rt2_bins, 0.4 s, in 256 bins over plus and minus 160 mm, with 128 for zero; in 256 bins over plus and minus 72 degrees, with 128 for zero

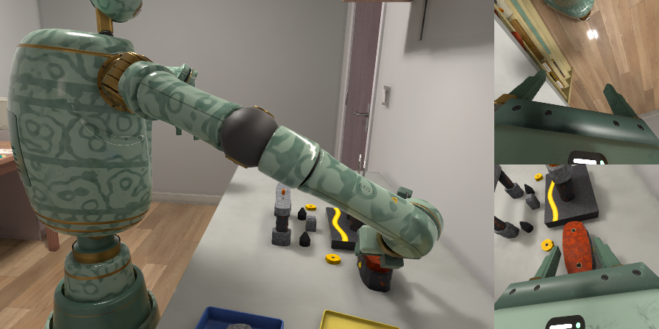R 452 -579 57, 50 59 -64, 76 -65 -1, 64. L 382 219 183, 0 0 -100, -15 99 0, 110. Base. Camera -146 -972 422, 54 80 -26, 83 -55 2

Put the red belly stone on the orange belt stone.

0 128 128 130 128 128 128 156 128 128 128 128 128 128 0 128 128 128
